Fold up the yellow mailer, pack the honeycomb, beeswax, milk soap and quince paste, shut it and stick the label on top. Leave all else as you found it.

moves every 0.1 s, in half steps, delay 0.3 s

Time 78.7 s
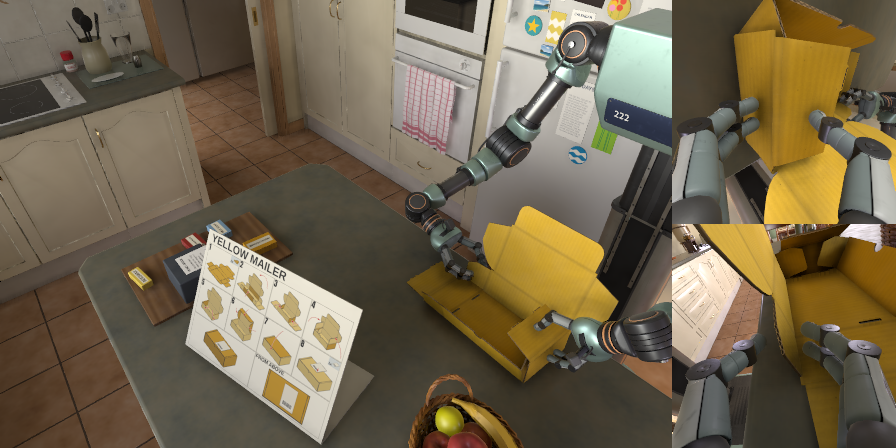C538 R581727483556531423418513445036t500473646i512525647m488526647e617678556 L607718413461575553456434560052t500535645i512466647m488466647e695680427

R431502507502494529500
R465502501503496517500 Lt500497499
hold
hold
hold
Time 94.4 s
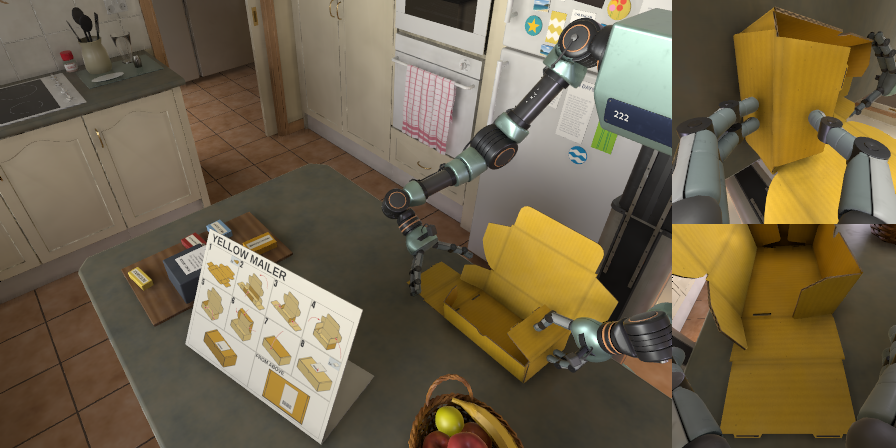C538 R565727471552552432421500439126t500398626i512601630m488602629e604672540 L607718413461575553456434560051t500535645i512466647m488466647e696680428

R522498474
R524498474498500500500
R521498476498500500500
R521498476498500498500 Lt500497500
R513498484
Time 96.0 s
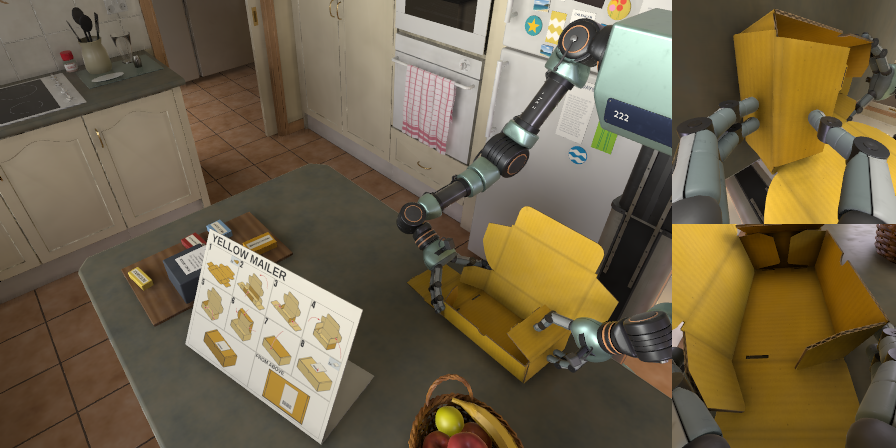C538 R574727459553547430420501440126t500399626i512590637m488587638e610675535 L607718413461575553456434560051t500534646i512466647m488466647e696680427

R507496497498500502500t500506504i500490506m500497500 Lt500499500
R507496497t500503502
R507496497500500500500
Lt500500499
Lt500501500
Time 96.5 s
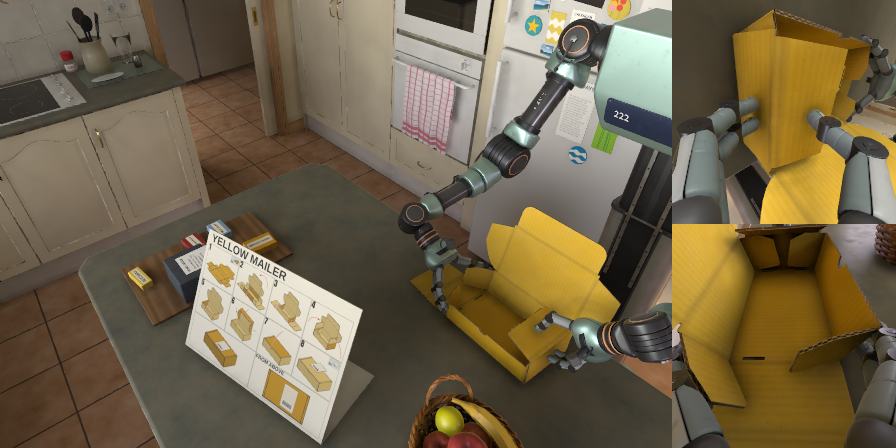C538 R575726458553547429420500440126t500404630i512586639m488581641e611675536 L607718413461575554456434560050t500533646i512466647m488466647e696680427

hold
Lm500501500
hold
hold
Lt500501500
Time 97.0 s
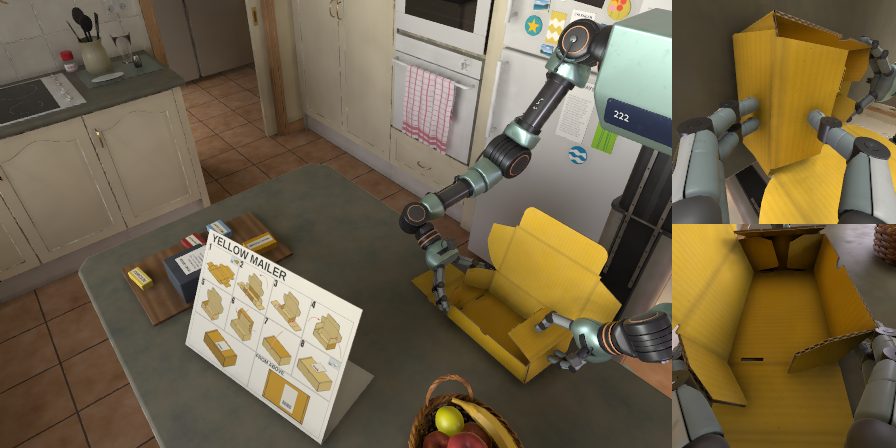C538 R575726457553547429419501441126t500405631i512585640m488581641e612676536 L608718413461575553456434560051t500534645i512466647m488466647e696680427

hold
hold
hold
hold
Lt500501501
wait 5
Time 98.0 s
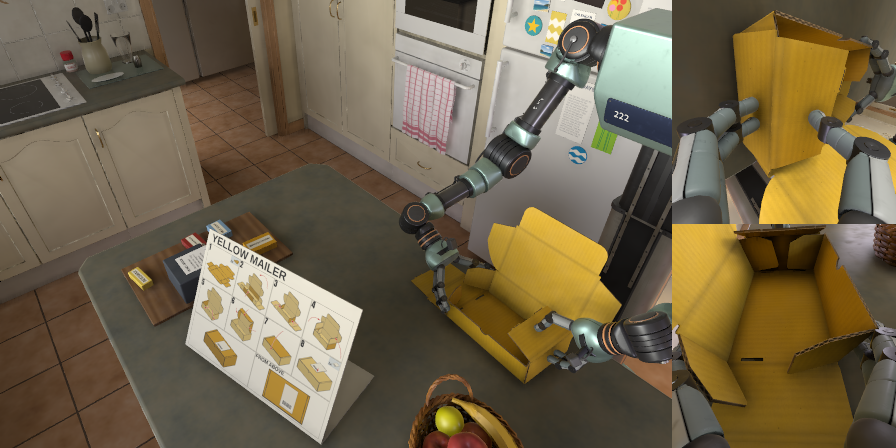C538 R575726457553547429419501441126t500405631i512585640m488581641e612676536 L608718413461575553456434560051t500535646i512466647m488467647e696680427

hold
hold
Lm500501500
Ri500494503
hold
hold
Ri500495503 Lt500501500
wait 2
Rt500504505
Rt500505506
hold
R502498498i500494503
Rt500503502
Ri500493503
hold
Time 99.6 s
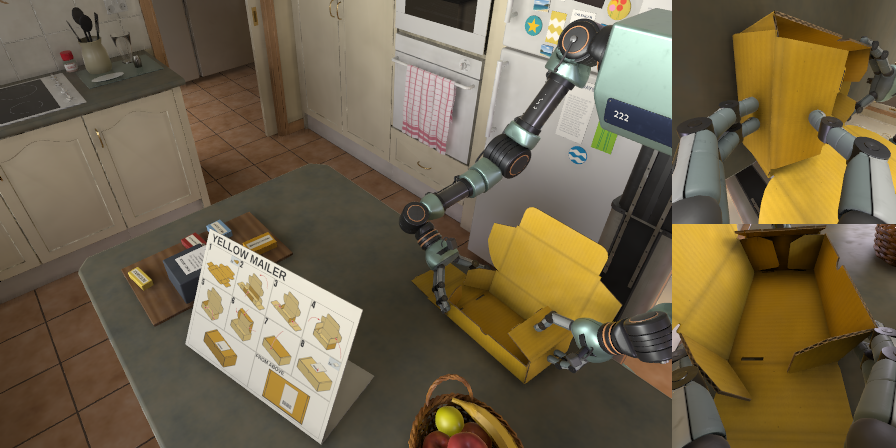C538 R575726457553547429420501440126t500407635i512584641m488581641e611675535 L608718413461575553456434560051t500535646i512466647m488467647e696680427

Ri500494503
hold
hold
L502494498513504509500
L505490495523506517500
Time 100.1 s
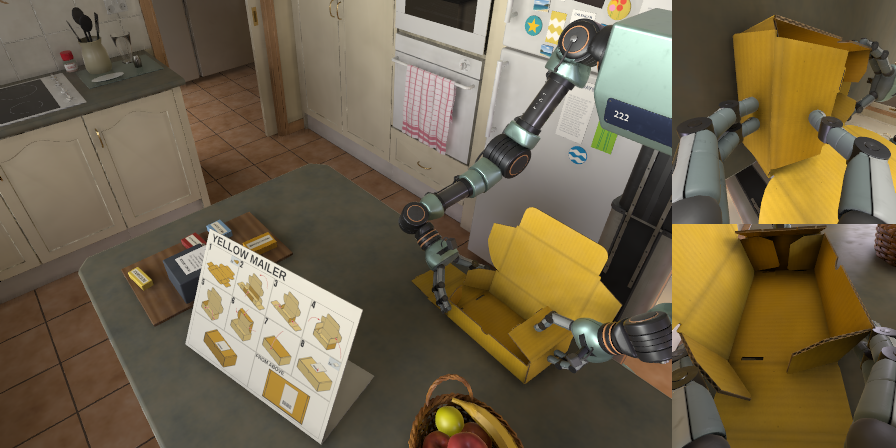C538 R575726457553547430420501440126t500407635i512583641m488581641e611675535 L608718413461575553456434560051t500535646i512466647m488467647e696680427

L508488491529504520500
L507490493527502520500
L505492497518500514500i500502499
Lt500499500i500503499
Lt500497499
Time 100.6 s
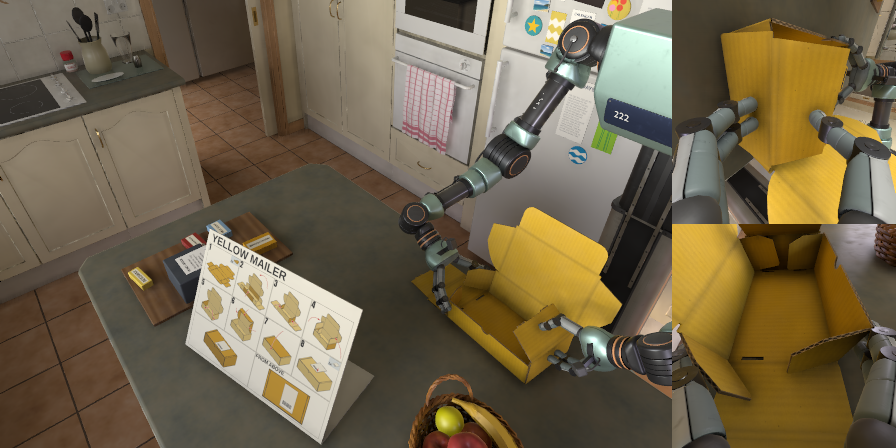C538 R575726457553547430420501440126t500407635i512582642m488581641e611675535 L609716411454558567467419548054t500535646i512464647m488465647e699679421

Lt500494499i500505499m500505499
Lt500494499
hold
hold
hold
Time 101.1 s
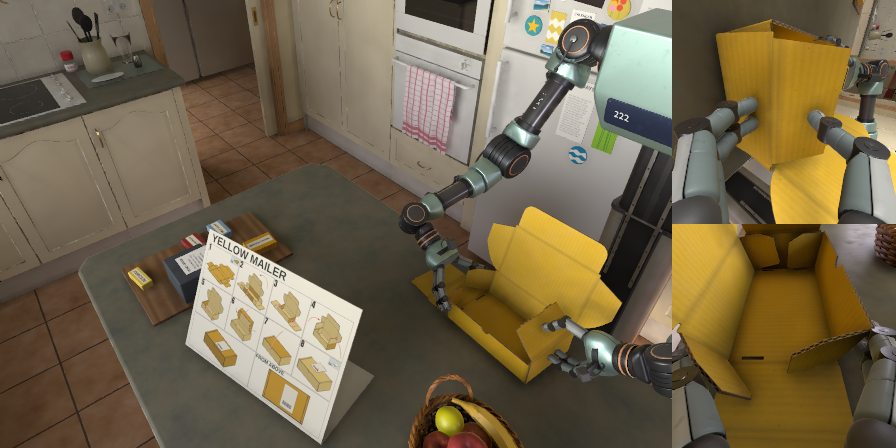C538 R575726457553547430420500440126t500407635i512582642m488581641e611675535 L609716411453555568469417546049t500531645i512466646m488465646e700679420

Rt500508505i500501500m500501501 Lt500501500i500502500m500502500
Rm500494505 Lt500502500i500501500
Rm500492505 Lt500503500m500501500
Rm500488504 Li500500501m500501500
Rt500509505i500494503m500498501 Lt500502500m500501500
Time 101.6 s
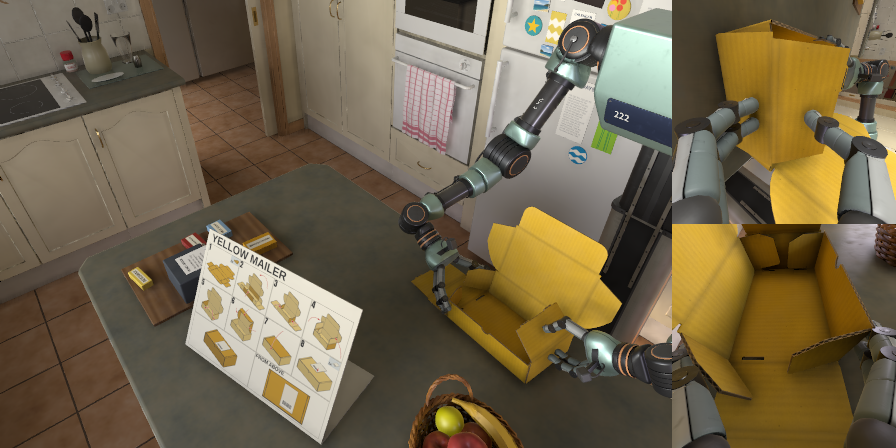C538 R575726457553547430420501440126t500409636i512585641m488580644e611675535 L609716411453555568469417546048t500531645i512466646m488465646e700679420

Rt500515508i500489505m500494503 Lt500502501
Rt500522510i500485506m500488504 Lt500499501i500503500m500503500
Rt500522510i500485506m500485505 Lt500496500i500505499m500505500
Rt500519508m500486504
Rt500520508i500488504m500485505
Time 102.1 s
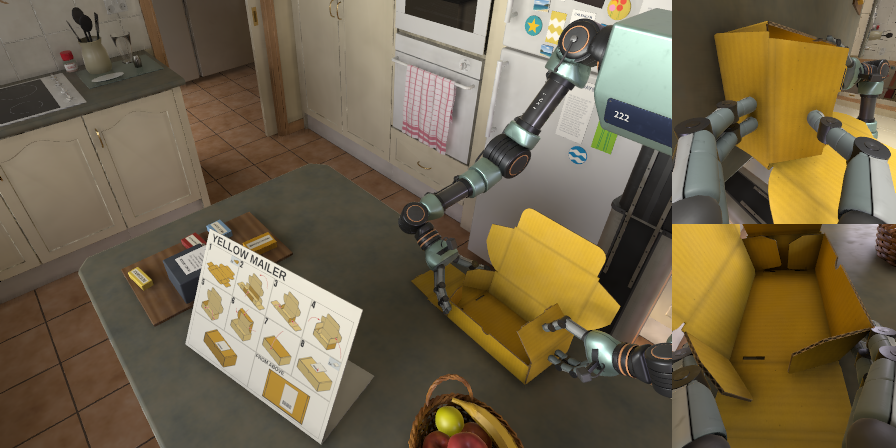C538 R575726458554547430420501440126t500414639i512580643m488576645e611675535 L609716411453556568469417546052t500533645i512464647m488464647e700679420

Rt500520508 Lt500499500i500504500m500504500
Rt500520508i500488504m500485504 Lt500501500i500503500m500503500
Ri500488504 Lt500502500i500502500
Lt500503500m500502500
hold
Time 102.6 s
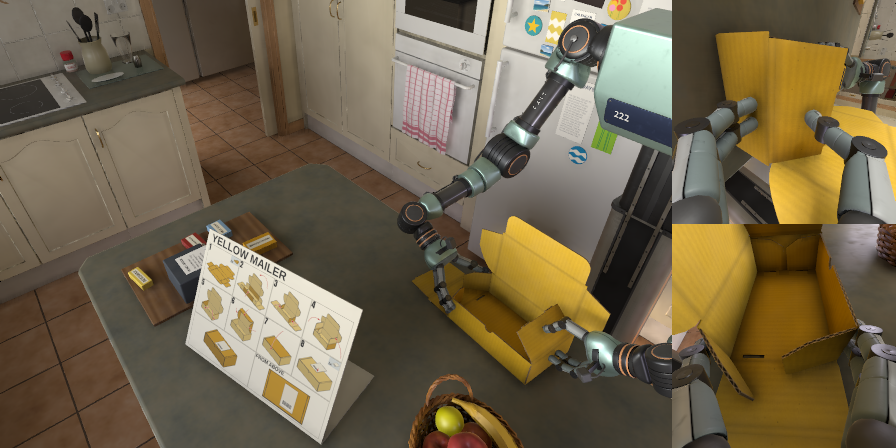C538 R575725458554547431421501439126t500419642i512571647m488571647e610675535 L609716411453556568469417546049t500531645i512465647m488464647e700679420

Li500501500
Lt500499500i500503500m500503500
Lt500497500i500505500m500505500
Li500505499m500506499
hold
Lm500505500
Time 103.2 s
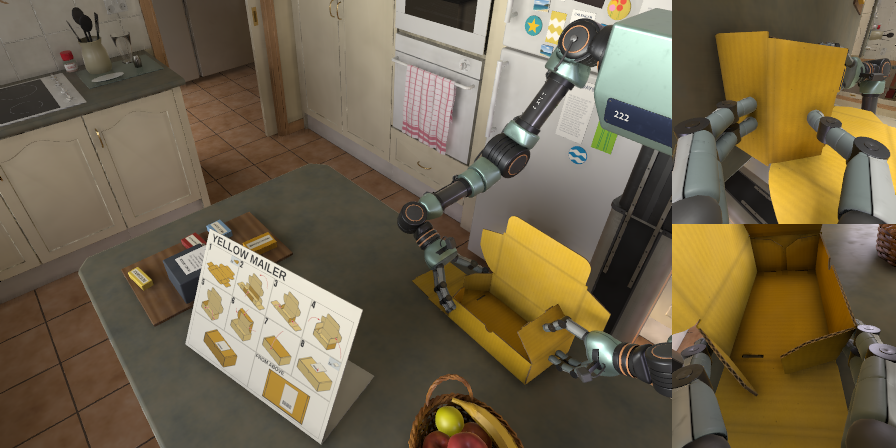C538 R575725458554547430421501439126t500418642i512570647m488570647e610675535 L609715411453556568469417546052t500533645i512464647m488464647e700679420

Rt500517507m500488504 Lt500501500i500503500m500504500
Rt500508504i500495502m500494502 L498504510493502494500i500502500m500503500
Rt500501500i500501500m500500499 L496512511480504486500t500502500
Rt500501500i500500499m500500499 L493520515473504482500i500501500m500501500
Ri500499500m500499500 L493524515473502482500t500501500
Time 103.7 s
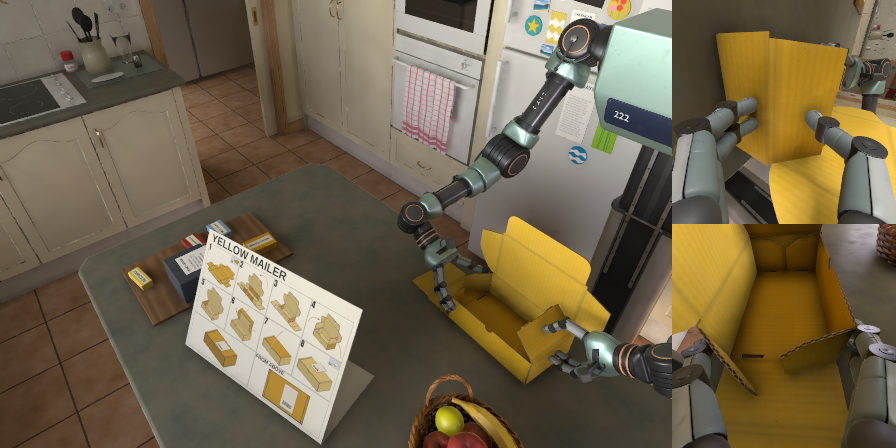C538 R575725458554547430421501439126t500418642i512570647m488570648e610675535 L609716411454558567468419548049t500532645i512466646m488465646e699679420

Rm500499501 L496530511480500486500
L498536508489498492500t500499500m500501500
Rt500504503m500498501 L499530506495500497500t500496500i500502500m500503500
Rt500505503m500497501 Lt500495500i500503500m500504500
Rt500507504i500497501 Lm500503500
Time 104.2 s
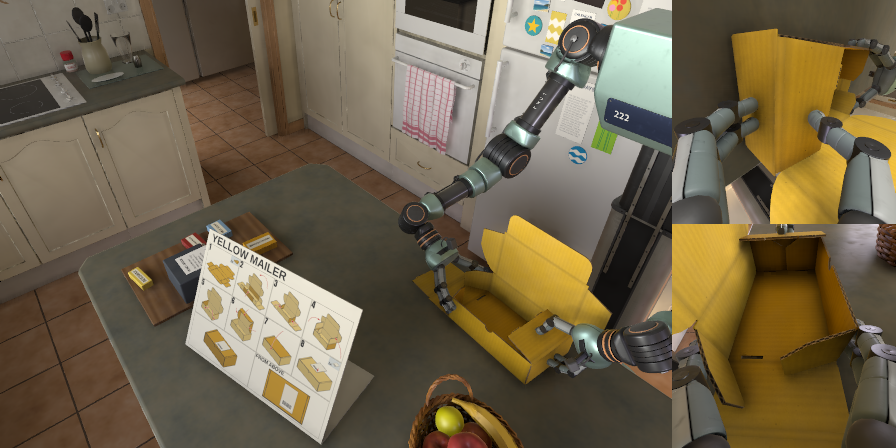C538 R575726457554547430420501440126t500415640i512572646m488572646e611675535 L608722412463575555459433562051t500534645i512466646m488466646e694679426

Rt500508504
Rt500509505i500496502m500496502 Lt500499500i500501500m500501500
Rt500510505 L499506506t500497499i500502500m500502500
Rt500514507m500497501 L501516504498500498500
Rt500516507i500493502m500494502 L503526505493500494500
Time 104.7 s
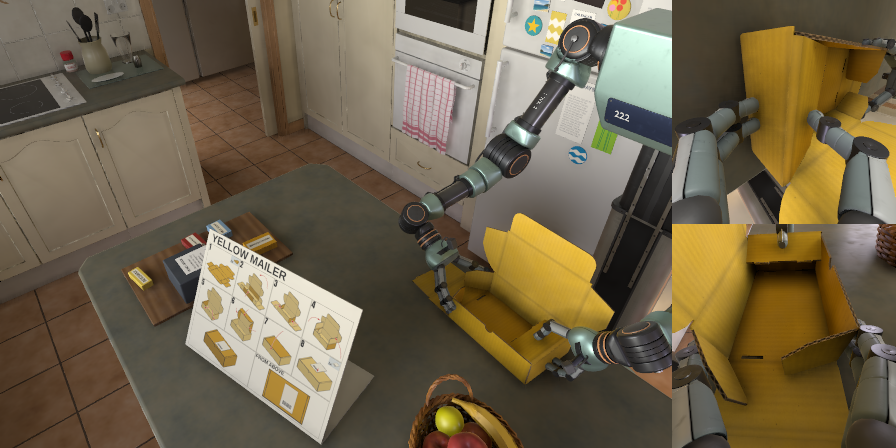C538 R575726457553547430420501440126t500414640i512572646m488572647e611675535 L608724412464576554459435564048t500533645i512467646m488467646e694680427

Rt500519508i500489503m500490503 L501524506480500486500
Rt500519507i500488503m500488503 L501514506468500477500t500497500
Rt500518507m500489503 L501506504460500474500t500495500i500503500m500503500
Rt500516507i500490503 L502504502462500474500
Rt500515506i500492502m500492502 L504504501475498483500t500495500i500504500m500504500
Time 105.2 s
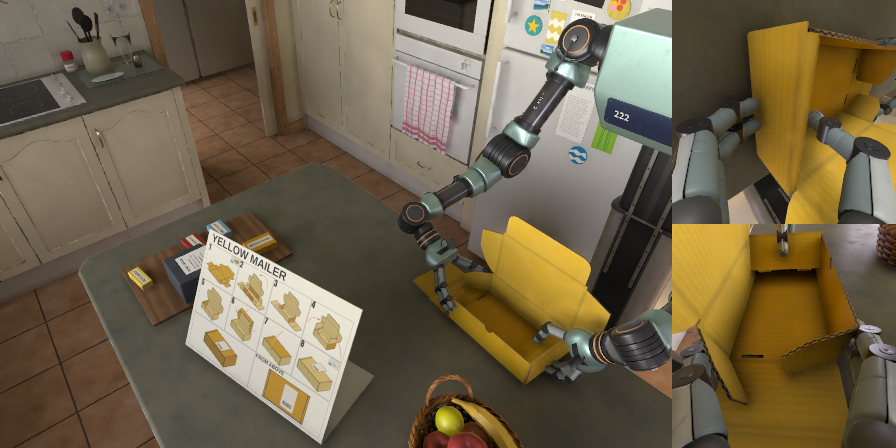C538 R575725458554547430421501439126t500417642i512571647m488571647e611675535 L608728413469583547455444570047t500532644i512468646m488468646e691680432

Rt500513506i500493502m500494502 L505502497489498494500t500494500i500505500m500505500
Rt500511504i500495501m500496501 L507504495495500497500t500493499i500506499m500506499
Rt500510504 L505504495t500492498i500506499m500506499
Rt500509504i500496501m500497501 L505504497t500491498i500506499m500507499
Rt500508504m500497501 L505504497498500500500t500491498i500506499m500506499
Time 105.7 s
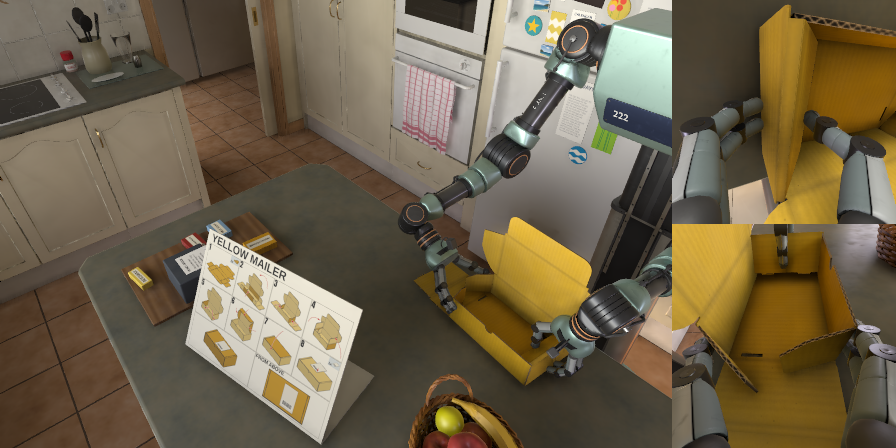C538 R575726457554547430421501439126t500418642i512570647m488570647e611675535 L608729412482595526448469579036t500527645i512473646m488473646e686679440

Rt500507503i500497501m500498500 Lt500491498i500506499m500507499
Ri500498501m500499500 L504502499498500500500t500491498i500507499m500507499
L504502499t500491498i500507499m500508499
Ri500498501 L502502500t500491498i500508499m500508499
Rt500506503 Lt500491497i500509498m500509498
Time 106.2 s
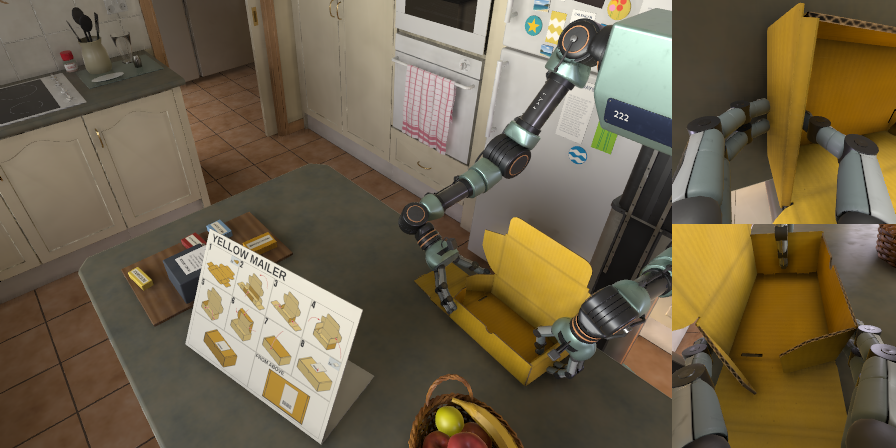C538 R575726457554547430421501439126t500418642i512571647m488570647e611675535 L609730411483595525447470580023t500519644i512479645m488479645e686679440

Ri500498500m500499500 Lt500492497i500509498m500510498
L501498504500500500500t500492497i500510498m500510498
Ri500497501m500498501 Lt500492497i500510497m500510497
Ri500498501m500499501 Lt500492497i500511497m500511497
L499498504t500490496i500511496m500512496
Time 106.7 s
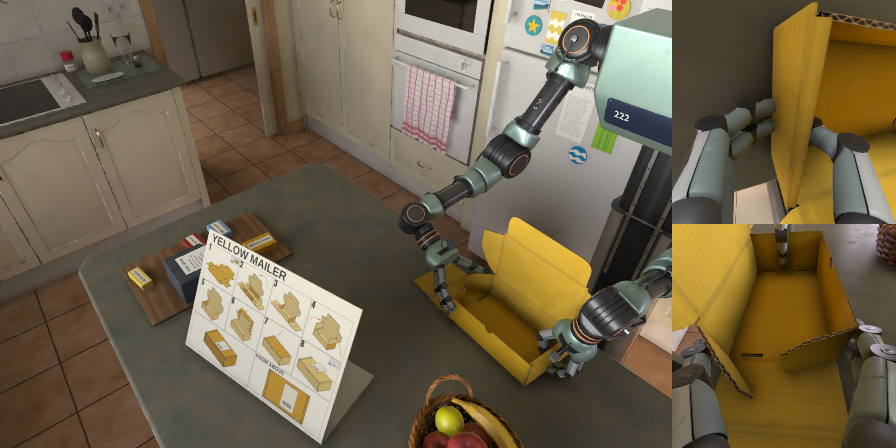C538 R575726457554547430420501439126t500417642i512571646m488571646e611675535 L609731410484596524447471580007t500510642i512486644m488486645e686679439

Rm500498501 Lt500489496i500512496m500513496
Rt500508504i500496502m500496501 Lt500488495i500513496m500513495
Ri500495502 Lt500487494i500514495m500514495
Rt500509504i500494502m500495502 L499502504m500515494
L504510501t500486493i500515494
L506518499500500500500t500485493m500516494
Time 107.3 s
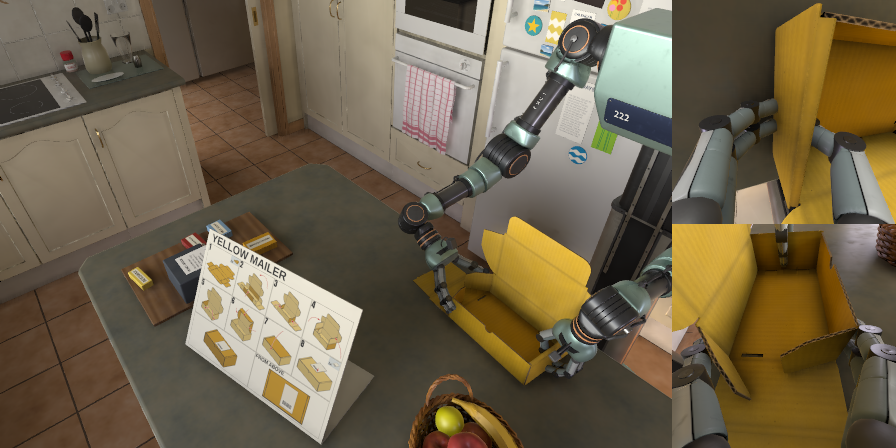C538 R575726458554547430420501439126t500417642i512571647m488571647e611675535 L610731410484596524447471580006t500510643i512487645m488487645e686679440

Rt500509504i500494502m500494502 L507522497
Rt500510504i500492502m500493502 L507524497t500483492i500513495m500513495
Lt500482490
Rt500509504 L506520499
Ri500494502m500495501
Rt500508504i500496502m500497501
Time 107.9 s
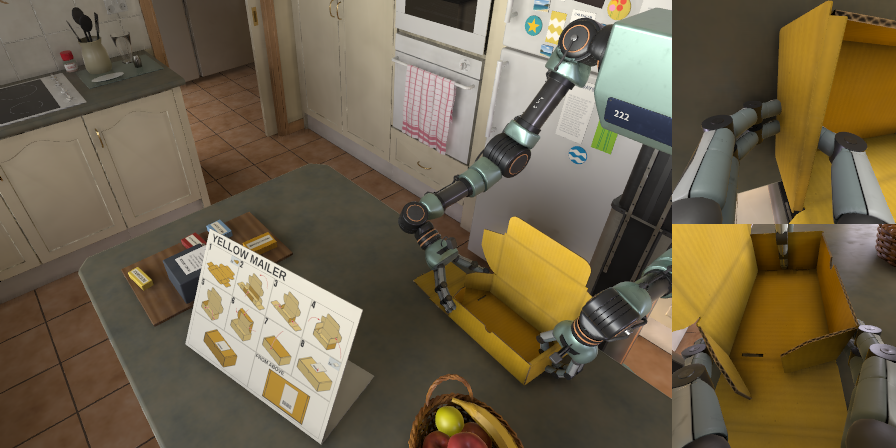C538 R575726458553547430420501440126t500418642i512571647m488571647e611675535 L610732410483596523447472580004t500512644i512491643m488491643e686679439

R505500497t500505503i500497501m500498501 L506518501500500498500
R508500500502508502500t500501500i500499500m500499500 L503514505495500495500
R509500504504512503500t500499499i500501500m500500501 L500512508491500492500
R505498513507510506500t500498499i500502500m500502500 L500508510493500493500
R496496522513506509500t500498499i500503500m500503499 L500506510497500495500
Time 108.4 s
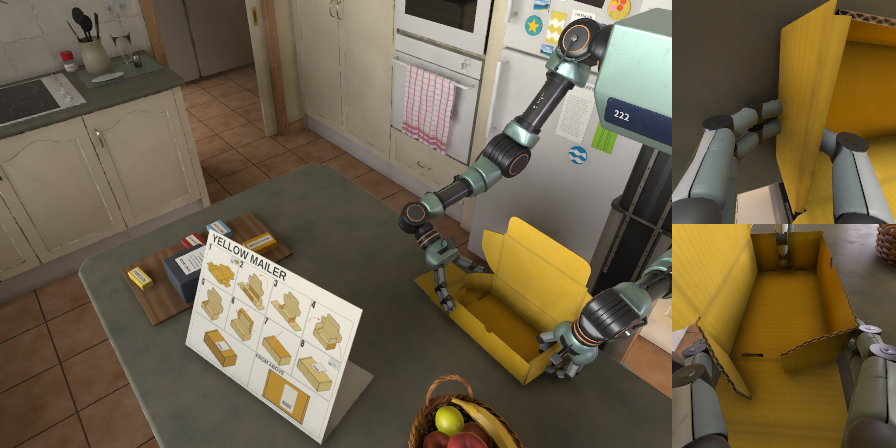C538 R576726458551548429419501442126t500416641i512572646m488572647e612676536 L610732410485597520447475581004t500512643i512491643m488491643e686679440

R485496532518504514500t500497497i500506497m500505497 L500508508498500498500
R480494539520502514500t500501499m500505497
R478494540522500515500t500504502m500504498
R481496535520500512500 L501508506
R490498520513500509500t500504503
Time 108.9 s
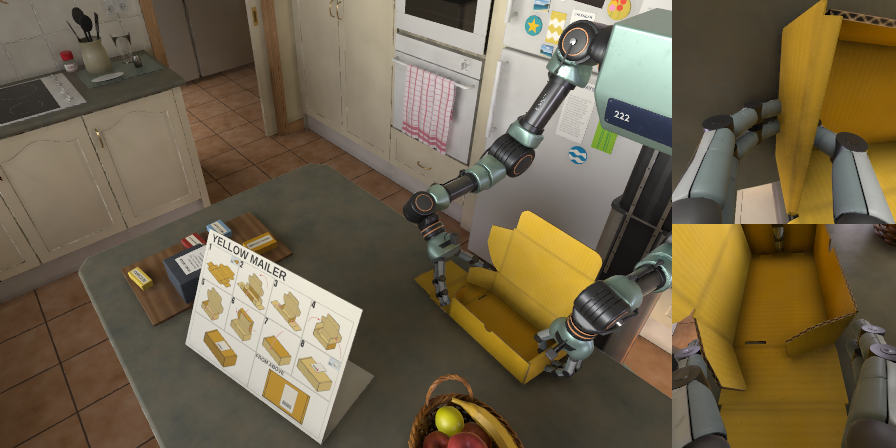C538 R573725465543561434416500445126t500414639i512578644m488577645e616679542 L610732410488598517446479582004t500512643i512491643m488490643e684679442

Rm500501499
R500498500500500500500
hold
R502498500t500507503i500495503m500495503
R505500503502500500500t500513503i500489503m500490503
R507500504i500488503m500489503
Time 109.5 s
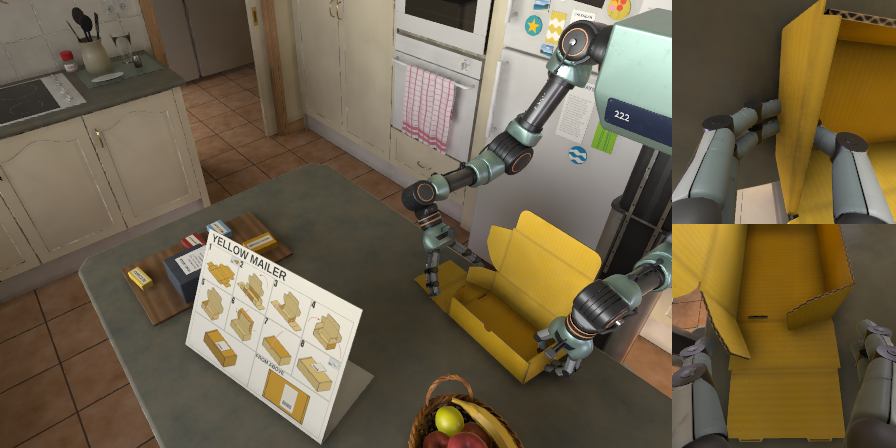C538 R570725469539570440416500445126t500419642i512580643m488579643e616679544 L610732410488598517446479582004t500512643i512491643m488490644e684679443

R507498504504500503500t500506501i500489501m500490501
R507498504t500501500i500487500m500488500
R507500506504500503500i500488500m500488500
R507500506t500509500i500488500m500489500
R507498504504500501500t500510500i500488500m500488500
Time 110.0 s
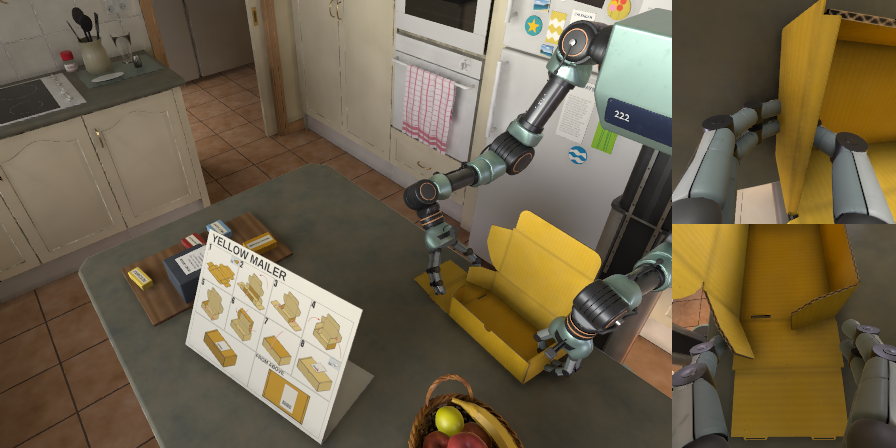C538 R572725470538571441416500445115t500432646i512563647m488564647e618679545 L610732410488598517446479582004t500512643i512491643m488490644e684679443

R509498504504500503500t500510500i500488500m500488500
R507498504t500508500i500488500m500488500
R507500506502500502500t500509500i500488500m500488500
R507500506504500501500t500509500i500495500m500495500
R507500506504500501500t500510500i500496500m500495500
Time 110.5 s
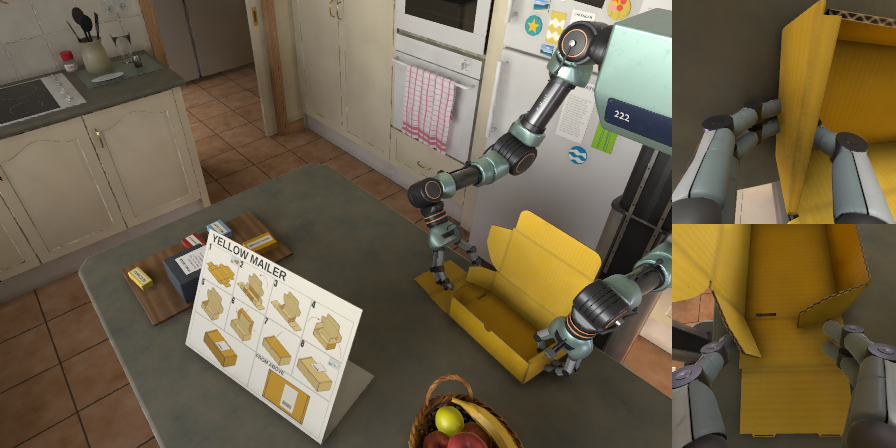C538 R574725471537574443416500445081t500445646i512542647m488543647e620680546 L610732410488598517446479582004t500512643i512491643m488490644e684679443

R507498504504500503500t500510500m500497500 Lt500482491i500512495m500512495
R507498504504500503500t500510500i500498500m500497500
R507498504t500502500i500496500m500496500
R507500504504498503500t500510499i500490499m500490499
R509500506t500519496i500484497m500484497
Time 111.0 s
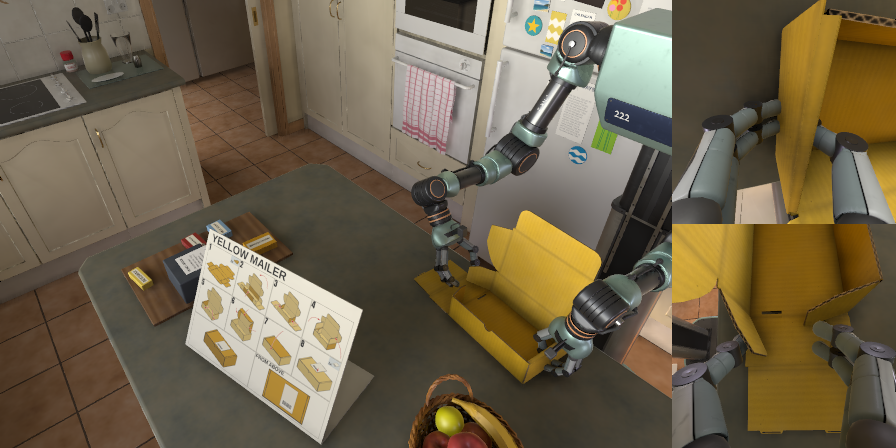C538 R575725473535576446416500446061t500459646i512537647m488537647e622681547 L610732410488598517446479582004t500512643i512491643m488490643e684679443

R509498504504500501500t500502500i500503500m500503500
R507498506m500508501
R505498503502500502500
hold
hold
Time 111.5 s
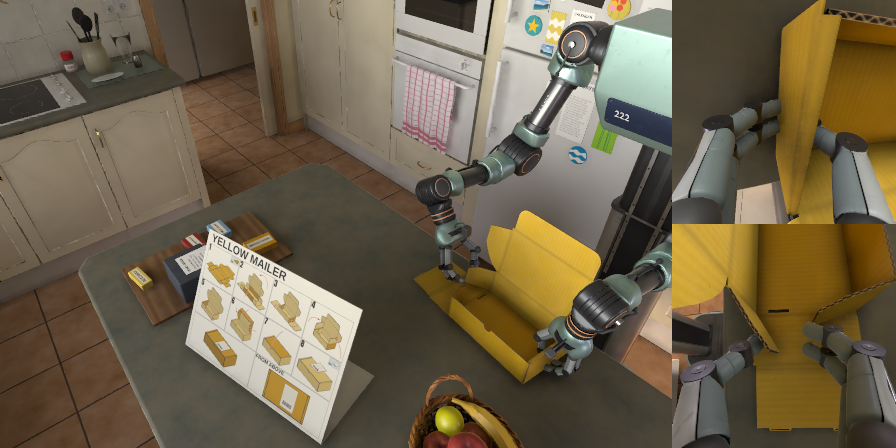C538 R577725474534578448416501445052t500465645i512534646m488534646e624682547 L609732411488598517446479582004t500512643i512491643m488490643e684679443

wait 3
R500500500
hold
hold
R489500485
R477500471
R485500462
R502502458
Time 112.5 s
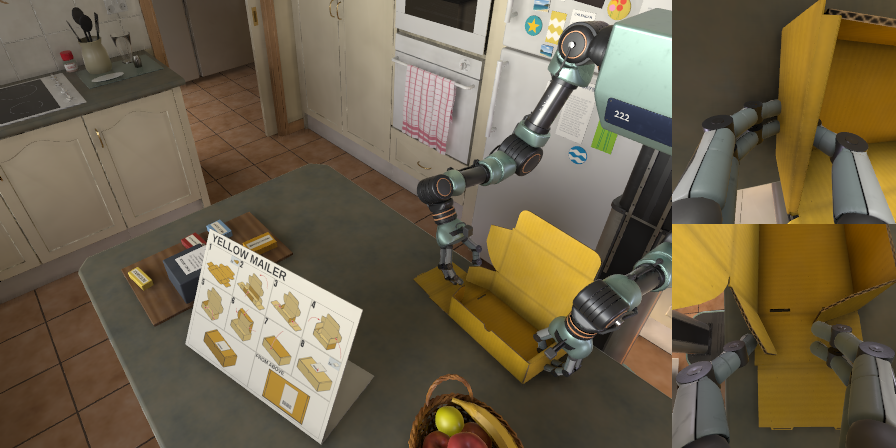C538 R577726474534579449416500445056t500463646i512536646m488536647e623682546 L609732411488598517446479582004t500512643i512491643m488490643e684679443

R517502455
R526502454
R527504457
R527506458
R526506460 Lt500483492m500512495
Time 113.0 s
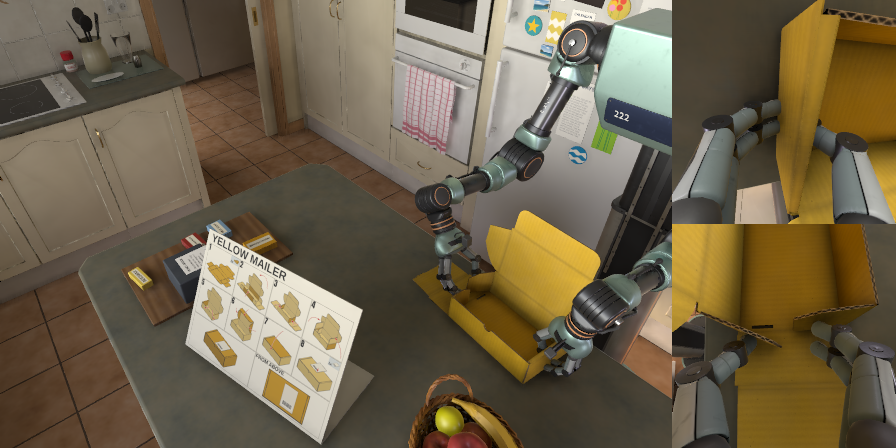C538 R576726463534579449417500445056t500463646i512536646m488536647e623681536 L609732411488598517446479582004t500512643i512491643m488490643e684679443

R526506462
R520504473t500500499
R511500486
R503500495
R502500498
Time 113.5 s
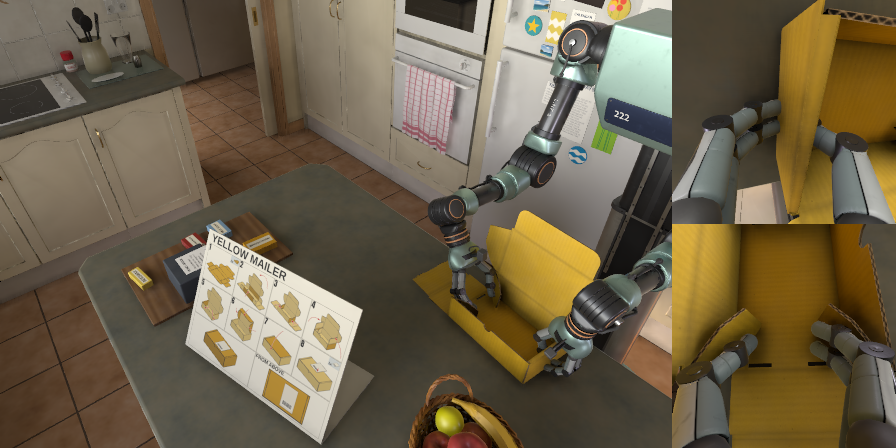C538 R583728452534579449416500445055t500463645i512536646m488536647e628681528 L609732411488598517446479582004t500512643i512491643m488491643e684679443

hold
Rt500499501
hold
R507500504i500501501
R511500506
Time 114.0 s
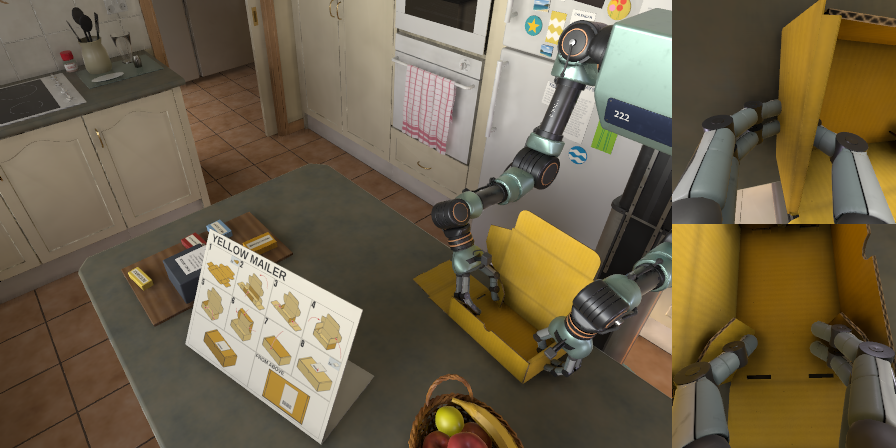C538 R583728451534579449417500445055t500463645i512536646m488536647e629681527 L609732411488598517446479582004t500512643i512491643m488491643e684679443

R509500506
hold
hold
Ri500500499
R502494500t500504500i500495499m500496500
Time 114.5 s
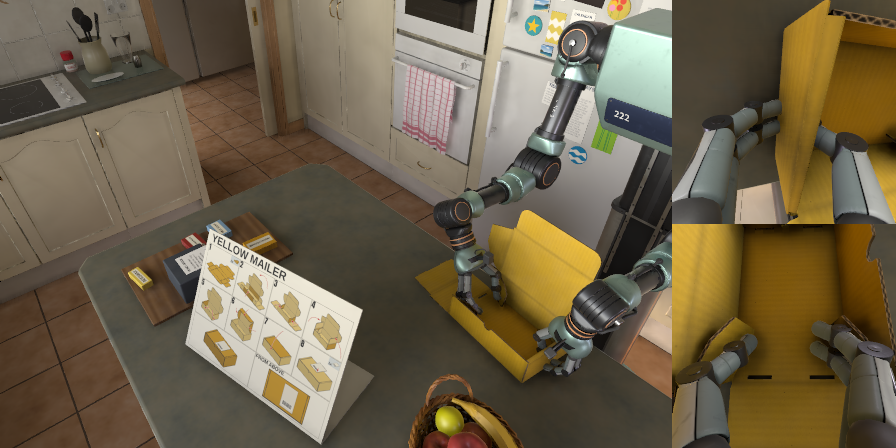C538 R585728452534579449417500445056t500463646i512536647m488536647e630681528 L609732411488598517446479582004t500512643i512491643m488490643e684679443

R498474502t500512500i500487500m500488500
R494450501t500512500i500488500m500488500
R492438500t500510498i500493499m500492499
R491440502t500518494i500486496m500486496
R489446506t500514495i500489497m500489497
R485452513503502496500t500505499i500495499m500495499
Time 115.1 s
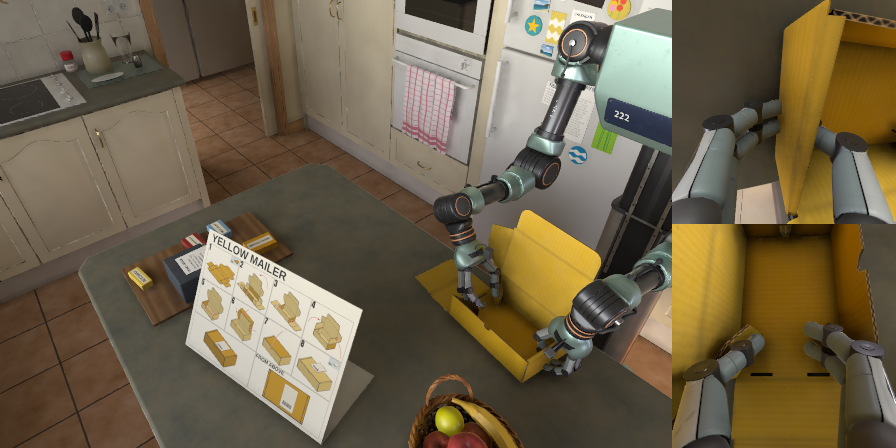C538 R584720452534579449416500445032t500476645i512524647m488524646e629681528 L609732411488598517446479582004t500512643i512491643m488490643e684679443

R476464530508520481500t500489504i500507502m500507502
R469478545515538464500i500508503m500508503
R476490536512532470500i500506502
hold
hold
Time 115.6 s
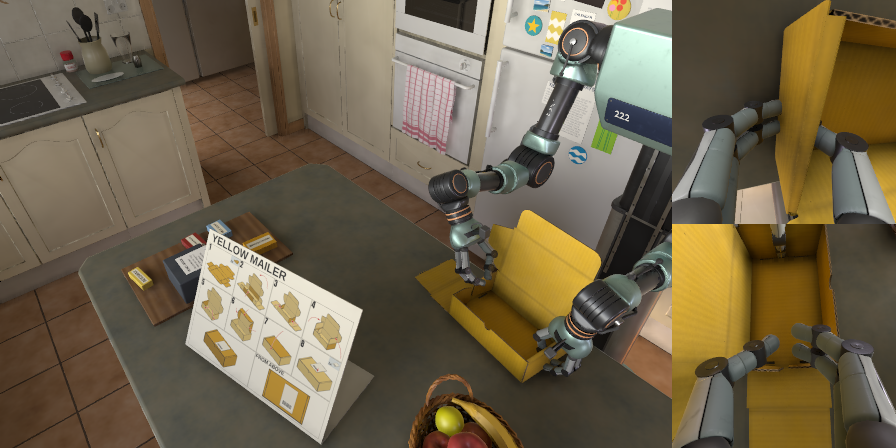C538 R579709457536578448412510454021t500481644i512519645m488519645e622680532 L609732411488598518447479582004t500512643i512491643m488491643e684679443

R502498498 L502498498500500500500
hold
hold
L502500500
hold
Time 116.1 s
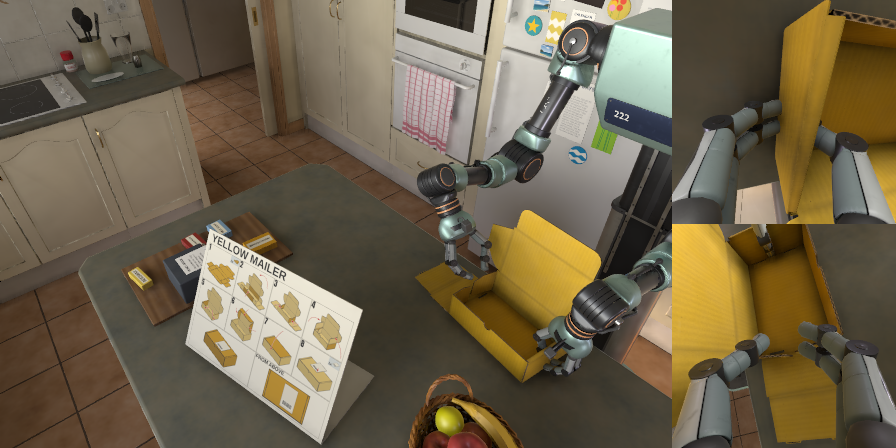C538 R577708460538576448409520464030t500476645i512522647m488523647e620679534 L609732411488598517446479582004t500512643i512491643m488490643e684679443

Lt500482492i500513495m500513495
R493500517504512489500 L502504498
R475500542514532470500 L504510499502500500500
R461500560519546457500 L504512499
R456500567520552451500 L504512499
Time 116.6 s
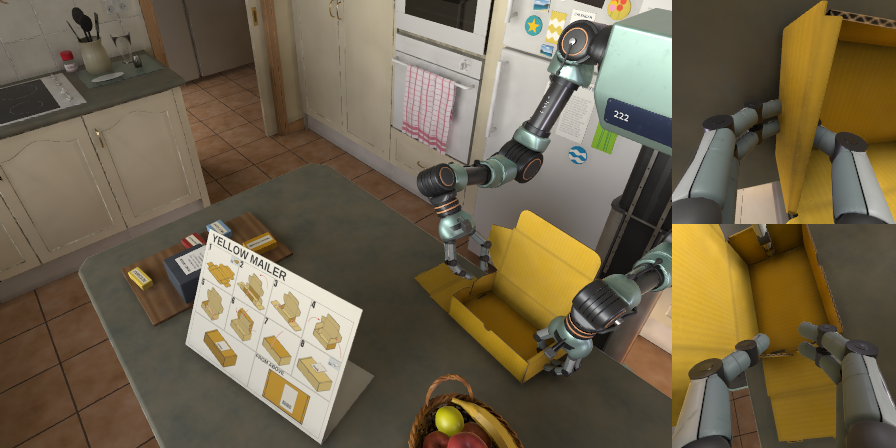C538 R576709463539575447408527470030t500476645i512522647m488523647e619679536 L609732410488598517447479582004t500512644i512492644m488491644e684679443

R456502569520554451500
R456502567522554451500
R458502565522552449500
R456500565522552449500
R462508558519548455500
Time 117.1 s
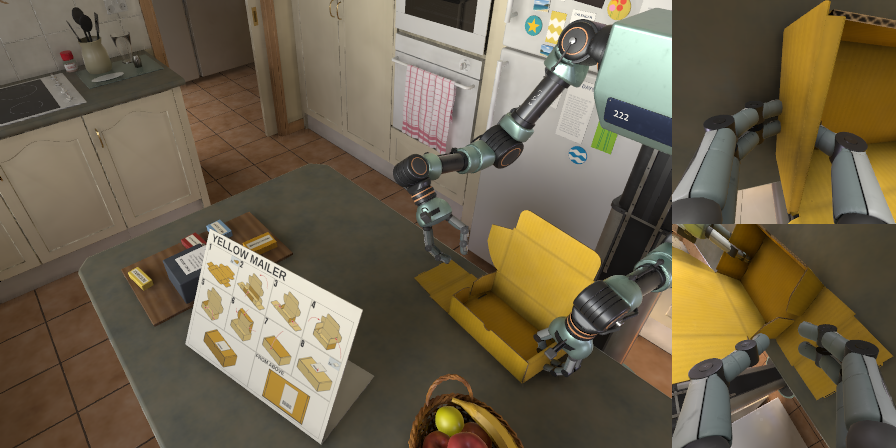C538 R565709479544568441424563516030t500476645i512523647m488523647e609675552 L609732410487598518447478582004t500512644i512492644m488491644e684679442

R470520549518542463500
R481536533513528476500
R488550518
R494558507
R500564502500500500500
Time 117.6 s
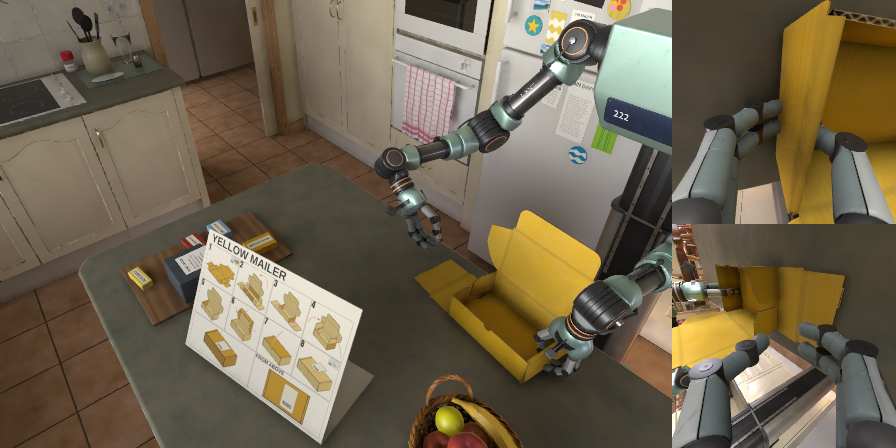C538 R555715494544561434466579551030t500476645i512523647m488523647e604670561 L609732410487598518447478582004t500512644i512492644m488491644e684679442

R502550500
R502524500
hold
hold
hold
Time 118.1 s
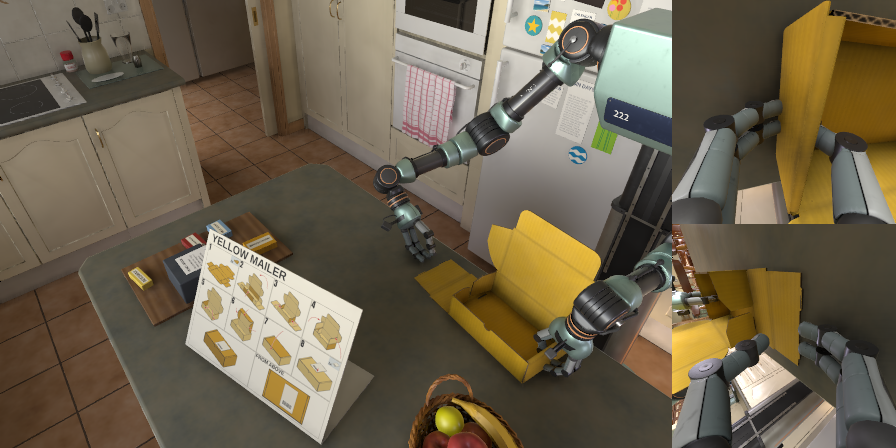C538 R555726495544561434467579551030t500476645i512523647m488523647e602670557 L609732410488598518447478582004t500512644i512492644m488491644e684679442

hold
R501498496
hold
R501496494
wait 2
R502500498 Lt500481490i500511495
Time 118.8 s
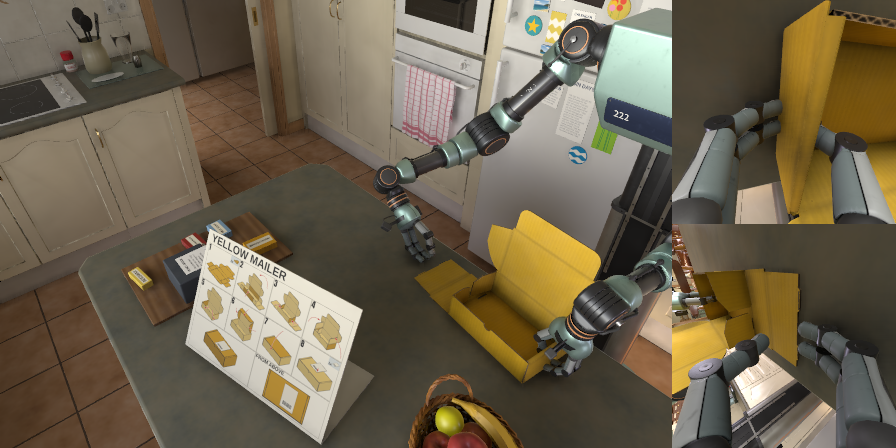C538 R555726495544561434466579551030t500476645i512523647m488523647e602670556 L609732410487598518447478582004t500512644i512492644m488491644e684679442

R506500499500502500500 L504506499505500503500
R509502498500504500500 L504502499511500506500
R511504496500504500500 L505500497514498509500
R513502498500504500500 L505500497514498509500
R510500500 L507500497514500509500
